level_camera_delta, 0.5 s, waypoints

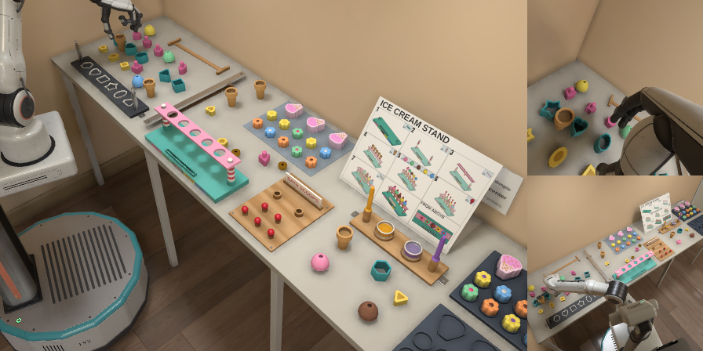R -587 1050 1917, 0 100 0, 75 0 66, 82, tips 21 15 176, 34 118 178, 9 118 178, -14 57 94, -30 55 85. Base. Camera 1204, 0 70 71, 100 0 0

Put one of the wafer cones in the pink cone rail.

R451520601501500500501i500500500m500500500r500500500l500500500 B500500500
